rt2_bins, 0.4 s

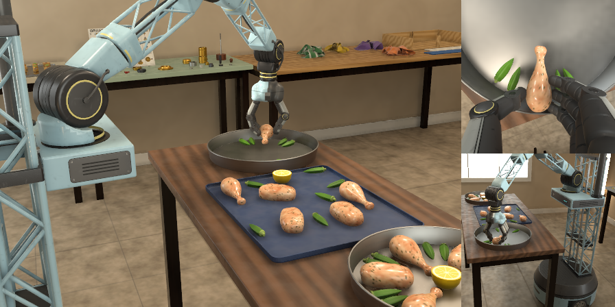R 769 393 59, -3 2 -100, -86 50 4, 45, tips 0 -34 176, 30 27 177, 0 34 178, -30 30 177. Base. Camera -92 -1344 604, 36 88 -31, 92 -39 -3

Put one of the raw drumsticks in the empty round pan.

0 129 128 115 127 127 128 205 128 122 130 128 128 128 128 134 130 128 130 129 128 128 128
